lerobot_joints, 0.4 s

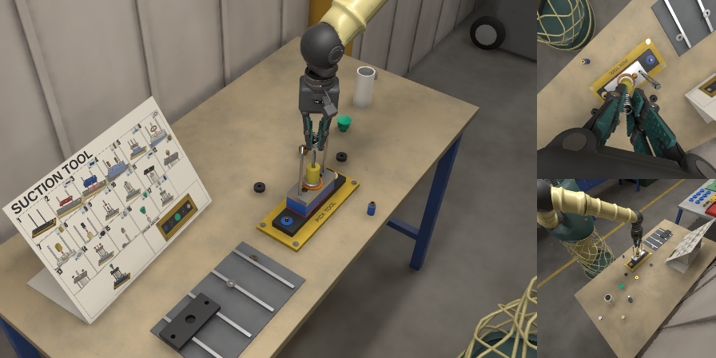R joints 129 16 41 101 -52 -55 -51, 734 -28 224, 0 0 -100, 96 29 0, 13. Torso joints 629. Base. Camera 501 951 1058, 24 -68 -69, -94 -34 1
{"j1.pos": 129.0, "j2.pos": 16.4, "j3.pos": 41.1, "j4.pos": 101.1, "j5.pos": -52.2, "j6.pos": -54.8, "j7.pos": -51.4, "grip.pos": 11, "t1.pos": 629.4, "forward.pos": 0.0, "left.pos": 0.0, "turn_left.pos": 0.0}

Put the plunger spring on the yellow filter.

{"j1.pos": 128.8, "j2.pos": 16.3, "j3.pos": 40.9, "j4.pos": 101.3, "j5.pos": -52.4, "j6.pos": -54.4, "j7.pos": -51.2, "grip.pos": 0, "t1.pos": 629.3, "forward.pos": 0.0, "left.pos": 0.0, "turn_left.pos": 0.0}
